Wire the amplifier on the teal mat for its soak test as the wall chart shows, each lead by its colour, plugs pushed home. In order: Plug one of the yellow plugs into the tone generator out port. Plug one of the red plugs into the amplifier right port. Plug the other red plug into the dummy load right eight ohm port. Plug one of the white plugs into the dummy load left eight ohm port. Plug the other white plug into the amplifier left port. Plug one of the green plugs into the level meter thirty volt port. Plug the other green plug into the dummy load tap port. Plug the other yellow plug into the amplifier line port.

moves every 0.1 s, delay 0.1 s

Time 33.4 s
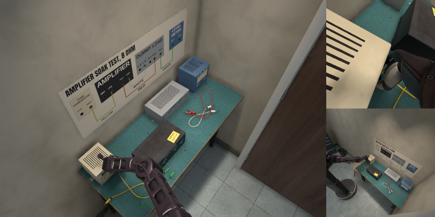C551 R430794378459591490566537565012t514522590i514557592m505537562r492534552l482533549e486710342

R509476493r500500502l500500501
R506482495
R503490496r500500502
R501496498
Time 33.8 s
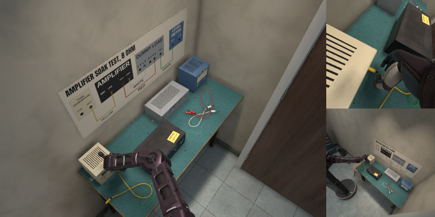C551 R433786376459591491566537565012t514522590i514557592m505537562r492534554l482533550e491705345

hold
hold
R501497499e499496500
R501491498e498489500
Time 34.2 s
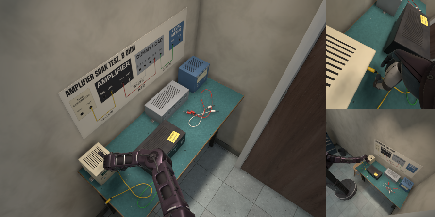C551 R433785376459591490566537565012t514522590i514557592m505537562r492534556l482533550e492704345

R500482499e498481500
R500475499e499477500
R500471499e500475500
R501473498e500475500
